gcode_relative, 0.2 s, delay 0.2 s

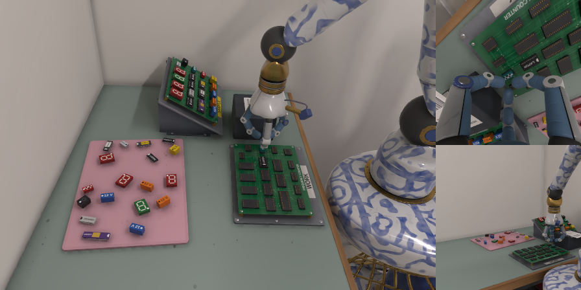R 383 -90 53, -1 0 -100, 89 46 -1, 14, tips 0 -15 133, 13 8 132, -13 8 132. Base. Camera 524 604 594, -3 -78 -63, -100 0 6

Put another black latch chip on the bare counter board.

G91 G1 X0.0 Y0.0 Z0.0 A0.0 B0.0 C0.0 S15.1
